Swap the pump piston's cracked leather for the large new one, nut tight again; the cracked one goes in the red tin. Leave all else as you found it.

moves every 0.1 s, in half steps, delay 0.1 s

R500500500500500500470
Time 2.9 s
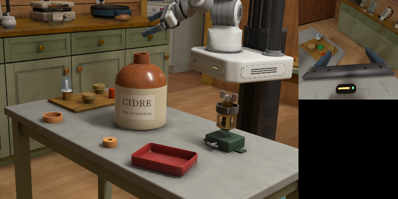C515 R502551673419546536519463591110e570441690

R505492490496508498500
R516482473491522491500
R527480448485538487500
R541488422481548483500
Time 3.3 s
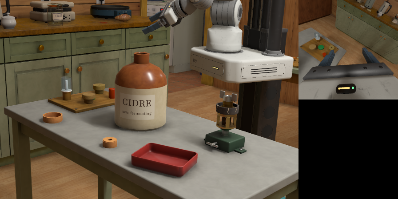C515 R504549669424550542527466590086e571441691

R548498405477552483500
R551502397475554484500
R553504397475554486500
R551508393477554489500
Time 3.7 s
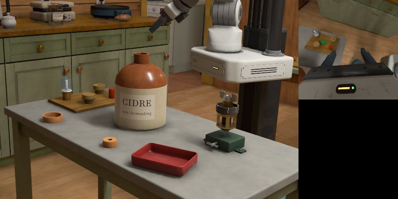C515 R514548650449565556555475579080e569444681

R551510393474552492500
R551510393474552494500
R551510393474552494500
R549512389474552496500
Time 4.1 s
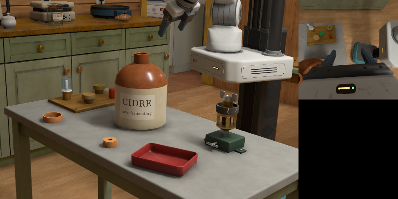C515 R524550627474578558580484558080e566451668

R547514389474552498500
R547512389474552500500
R547512389474552502500
R545514387474554504500
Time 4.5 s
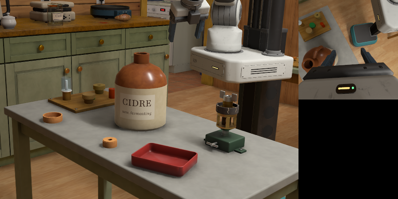C515 R534552604495587548596490528080e564458657

R545516387476554504500
R543516386476554506500
R543518384475554508500
R541518384475556510500
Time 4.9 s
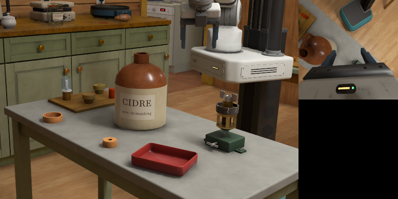C515 R544555581507594532600496492080e563467648

R539520386475558512500
R539522386475558512500
R537524390475556514500
R532528398477556517500
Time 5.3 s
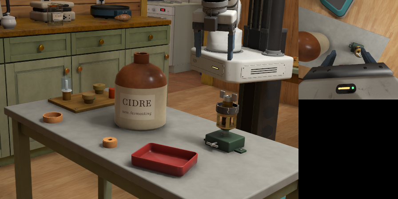C515 R552559557508599513589499454080e566476639

R523530419481548515500
R515532447485538511500
R506524472492524507500
hold
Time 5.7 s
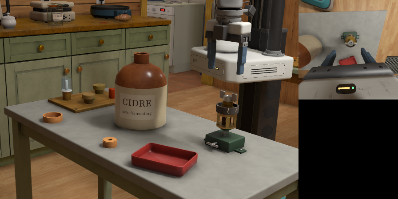C515 R557565543501600501570500429080e570484633

hold
R498500500
hold
hold
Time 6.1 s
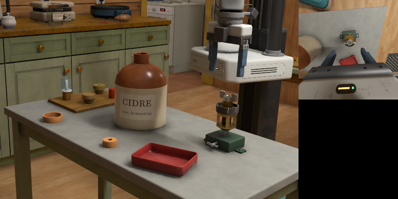C515 R557566542500600500569500428080e570485632

hold
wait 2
R504520502500502500494
R510542503
R514564501500504500500
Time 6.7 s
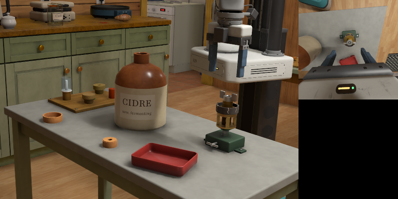C515 R557567542500600500569500427079e571485632

R514568499
R508558501
R504538500
R500518500
